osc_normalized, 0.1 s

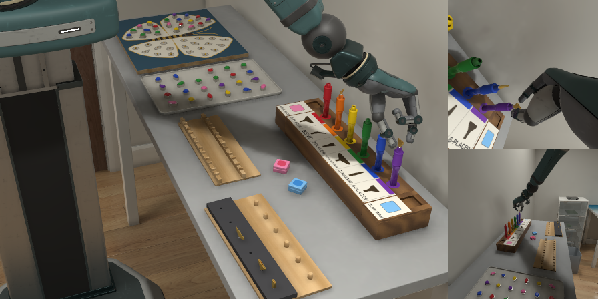R 463 627 148, 45 6 -89, 7 99 10, 9, tips 16 30 124, 15 63 125, 7 44 70. Base. Camera 1246 5 747, -79 28 -55, 34 94 -1

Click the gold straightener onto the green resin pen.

[0.003, -0.028, 0.056, -0.002, -0.003, -0.017, 0.85, 0.000, 0.000, 0.000, 0.000, 0.000, 0.000, 0.000, 0.000, 0.000, 0.000, 0.000, 0.000]
